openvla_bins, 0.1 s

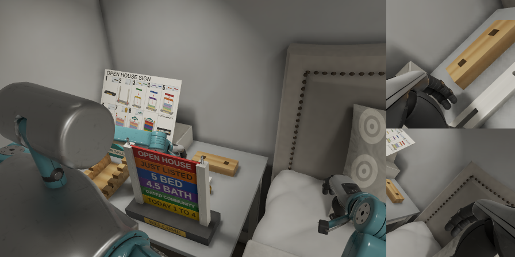R 343 185 729, 10 56 82, 11 -83 55, 49, tips 15 15 124, 24 78 125, 7 78 126. L -63 163 1289, 7 83 55, -44 52 -73, 43, tips 15 -18 125, 24 -76 125, 6 -76 126. Base. Camera 1613, -6 -83 -55

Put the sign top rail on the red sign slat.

128 128 128 128 128 128 130 128 128 128 128 128 128 128 128 128 128 130 129 128 125 128 114 128 128 128 128 128 128 128 128 128 128 128 128
